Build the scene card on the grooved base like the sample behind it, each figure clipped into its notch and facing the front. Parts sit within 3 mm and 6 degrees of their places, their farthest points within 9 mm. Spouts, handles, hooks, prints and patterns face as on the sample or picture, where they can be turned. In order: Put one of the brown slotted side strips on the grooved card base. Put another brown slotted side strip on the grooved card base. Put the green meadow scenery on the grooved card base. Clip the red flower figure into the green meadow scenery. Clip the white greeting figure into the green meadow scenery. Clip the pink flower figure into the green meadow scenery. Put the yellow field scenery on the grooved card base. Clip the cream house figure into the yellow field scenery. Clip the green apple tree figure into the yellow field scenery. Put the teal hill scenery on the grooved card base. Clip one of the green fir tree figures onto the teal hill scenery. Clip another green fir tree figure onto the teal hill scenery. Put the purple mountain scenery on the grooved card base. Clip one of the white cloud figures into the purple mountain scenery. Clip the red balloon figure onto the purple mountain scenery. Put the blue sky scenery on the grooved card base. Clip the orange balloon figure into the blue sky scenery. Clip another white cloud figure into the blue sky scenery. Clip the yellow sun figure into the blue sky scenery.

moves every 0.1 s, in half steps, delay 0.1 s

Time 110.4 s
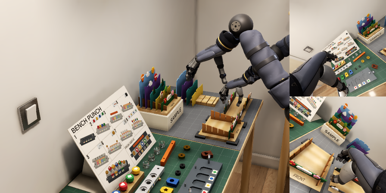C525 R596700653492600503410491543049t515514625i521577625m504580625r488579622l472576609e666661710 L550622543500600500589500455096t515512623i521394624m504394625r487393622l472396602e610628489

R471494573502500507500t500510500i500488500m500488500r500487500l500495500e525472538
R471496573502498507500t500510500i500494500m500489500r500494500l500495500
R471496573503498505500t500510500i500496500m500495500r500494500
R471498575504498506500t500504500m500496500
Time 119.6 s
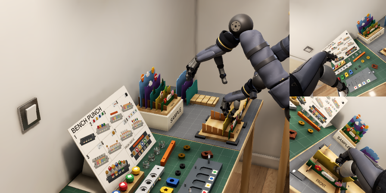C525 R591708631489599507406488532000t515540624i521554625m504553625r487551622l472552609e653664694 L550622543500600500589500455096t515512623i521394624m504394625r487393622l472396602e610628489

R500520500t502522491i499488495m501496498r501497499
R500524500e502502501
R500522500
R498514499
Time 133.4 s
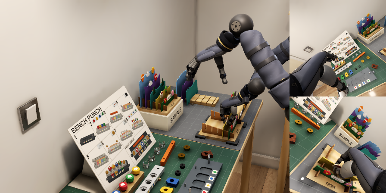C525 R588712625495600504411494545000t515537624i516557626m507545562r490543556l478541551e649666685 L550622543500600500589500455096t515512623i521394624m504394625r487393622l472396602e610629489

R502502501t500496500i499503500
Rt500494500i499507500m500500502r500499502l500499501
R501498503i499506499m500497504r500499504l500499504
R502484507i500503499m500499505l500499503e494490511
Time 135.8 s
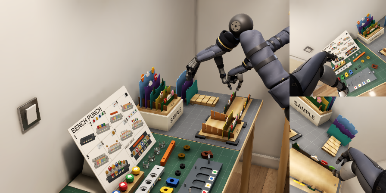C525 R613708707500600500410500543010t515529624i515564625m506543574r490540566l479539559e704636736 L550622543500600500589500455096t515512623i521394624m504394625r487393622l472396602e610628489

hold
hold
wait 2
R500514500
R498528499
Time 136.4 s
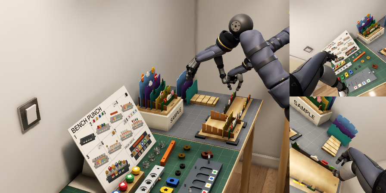C525 R613708707500600500410500543010t515529624i515564625m506543574r490540566l479539559e703636735 L550622543500600500589500455096t515512623i521394624m504394625r487393622l472396602e610628489

R497538501
R497540503t500505500i500497500
R497536501i500496500
R498526499500498500500t500505500i500496500
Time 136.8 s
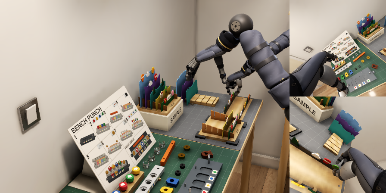C525 R613716708500600500410500543007t515531625i516563625m506543574r490540566l479539559e702640734 L550622543500600500589500455096t515512623i521394624m504394625r487393622l472396602e610628489

R502514501t500505500i500496500
R503504499t500505500i500496500
Rt500505500i500496500
Rt500501500i500499500
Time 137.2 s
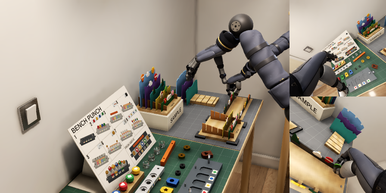C525 R613719707500600500410500543000t515537625i516559626m506543574r490540566l479539559e702642733 L550622543500600500589500455096t515512623i521394624m504394625r487393622l472396602e610628489

R500498500t501505498i501494498m500500499r500500499l500501499
R500484500t501509496i502490496m501500497r500500497l501500498e498488506
R499468496t501511496i502489496l501500497e497482508
R494454479m500500497r500500497l501500497
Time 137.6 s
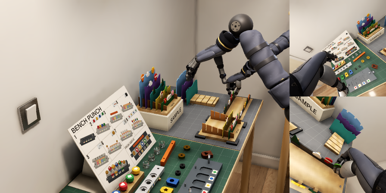C525 R613717707500600500410500543000t515538624i516558625m506543572r490540564l479539558e702641734 L550622543500600500589500455096t515512623i521394624m504394625r487393622l472396602e610628489

R488446456499502502500m500500497r500500497
R481450432501502503500m500500497r500500497l500500498
R477460418m500500497r500500497l500500498
R474470409501502503500e434534478
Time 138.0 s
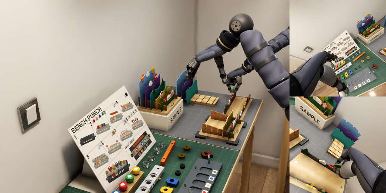C525 R610706696499600500410499544000t515538624i516557625m507543569r490540561l479539555e698641734 L550622543500600500589500455096t515512623i521394624m504394625r487393622l472396602e610628489

R473476406501502503500m500500497r500501497l500501498e425536471
R473482404503502503500e422540461
R473488404m500500497r500501498l500501498e421542452
R473492404501500503500e424542445
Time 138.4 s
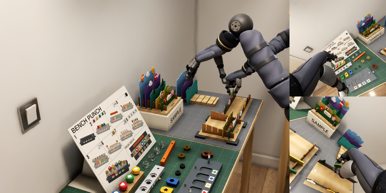C525 R604701675497600502411496545000t515538624i516557625m507544566r490541558l478540552e682649727 L550622543500600500589500455096t515512623i521394624m504394625r487393622l472396602e610628489

R473496404501500503500e426540439
R476500403501502503500t502511496m500501498r500501499l500501499e428536431
R475504405501502503500e433532424
R475512411e443528426
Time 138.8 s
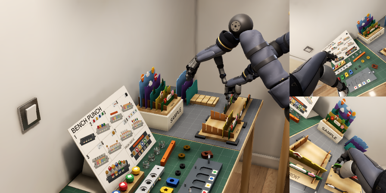C525 R599700657495600503411494545000t515538624i516558625m507544564r490541557l478541551e666658713 L550622543500600500589500455096t515512623i521394624m504394625r487393622l472396602e610628489

R478518421r499501499e455524432
R486520447e474518453
R494520473e490510473
R498514489
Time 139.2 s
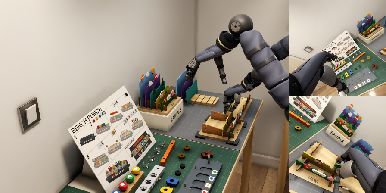C525 R594705639495600503411494546000t515538624i516558625m507545563r490543556l478541551e656663699 L550622543500600500589500455096t515512623i521394624m504394625r487393622l472396602e610628489

R499506496
R500502500
hold
hold
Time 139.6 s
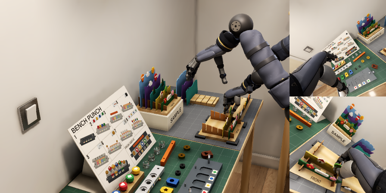C525 R594706638494600503411494546000t515538624i516558625m507545563r490543556l478541551e655664698 L550622543500600500589500455096t515512623i521394624m504394625r487393622l472396602e610628489

hold
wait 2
R503502499
R504506499499502497500
R503508499
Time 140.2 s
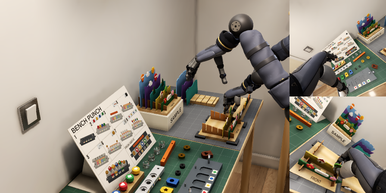C525 R594706638495600503411494546000t515538624i516558625m507545563r490543556l478541551e656664698 L550622543500600500589500455096t515512623i521394624m504394625r487393622l472396602e610628489

R500508500
R499508502
R499508504
R499512502
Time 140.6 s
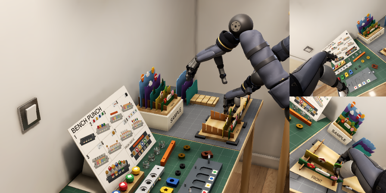C525 R594708638496600503412495546000t515538624i516558625m507545563r490543556l478541551e656664697 L550622543500600500589500455096t515512623i521394624m504394625r487393622l472396602e610628489

R500516500
hold
hold
hold
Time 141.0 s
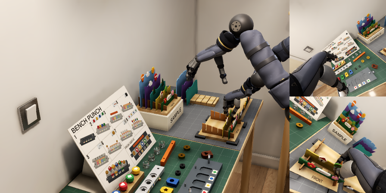C525 R594710638495600503412495547000t515538624i516558625m507545563r490543556l478541551e657665697 L550622543500600500589500455096t515512623i521394624m504394625r487393622l472396602e610628489

R502504501
R502506501t502512496i502487495
R500512500t502514496i502485495
R500518500t502514495
R502520501
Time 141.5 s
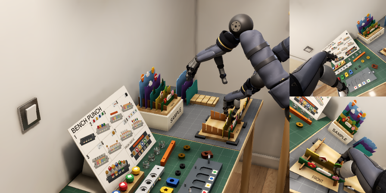C525 R594711638495600503412495547000t515538624i516557625m507545562r490543556l478541551e657665697 L550622543500600500589500455096t515512623i521394624m504394625r487393622l472396602e610628489

R502520501i503485494
hold
R502514501
hold
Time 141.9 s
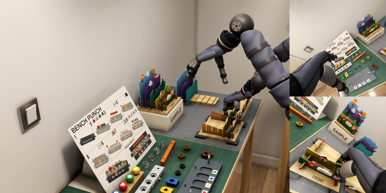C525 R594712638495600503412494547000t515539624i517557625m507545562r490543556l478541551e658666697 L550622543500600500589500455096t515512623i521394624m504394625r487393622l472396602e610628489

hold
hold
R502508501t502510497i501489496
R502504501t500504499i500496499
R500502500t500499500i500501500
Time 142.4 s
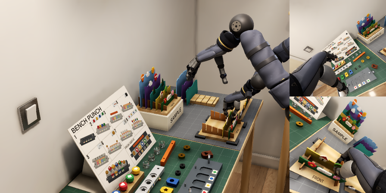C525 R594712638495600503412494547000t515538624i516558625m507545562r490543556l478541551e658666697 L550622543500600500589500455096t515512623i521394624m504394625r487393622l472396602e610629489

Rt500498500i500502500
R502492501t500497500i500503500
R502478501t500496500i500504500e490490505
R500464500t500495500i499504500m500499505r500499504l500499504
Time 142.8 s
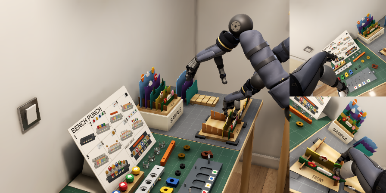C525 R594711638496600502412495546002t515535624i516561625m507545562r490543556l478541551e657666697 L550622543500600500589500455096t515512623i521394624m504394625r487393622l472396602e610628489

R500456500t500495500m500499504l500499503
R500462500m500499508r500498507l501498505
R500472500r500500504l501500503
R500486500r500500503l500501503
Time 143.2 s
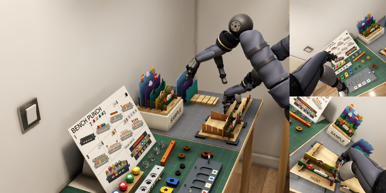C525 R594703638496600503412495547009t515530624i515564625m507543569r490541562l478540555e655663698 L550622543500600500589500455096t515512623i521394624m504394625r487393622l472396602e610628489

Rm500500502r500500502l500500502
Rm500500502r500500502l500500502
Rr500500502
Rm499501502l501499501
Rt500495501i500506501m499500505r500499502l501499501
Rt500483503i500520502m499502520r500497512l501497506
